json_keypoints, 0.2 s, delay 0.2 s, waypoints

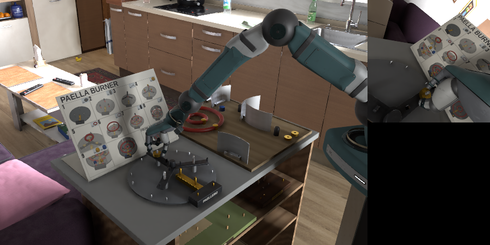R 610 -338 63, 0 0 -100, 84 -54 0, 13, tips 15 28 124, 16 67 125, 7 44 70. Base. Camera 778 742 751, -21 -86 -46, -97 23 1
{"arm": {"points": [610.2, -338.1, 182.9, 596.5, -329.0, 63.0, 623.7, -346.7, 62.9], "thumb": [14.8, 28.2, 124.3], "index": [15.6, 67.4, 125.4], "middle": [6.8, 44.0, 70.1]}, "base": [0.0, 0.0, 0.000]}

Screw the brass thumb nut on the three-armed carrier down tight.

{"arm": {"points": [610.4, -337.9, 183.7, 593.9, -327.5, 63.7, 626.6, -348.8, 63.7], "thumb": [6.6, 24.3, 123.6], "index": [22.6, 70.5, 124.8], "middle": [6.8, 43.8, 68.4]}}
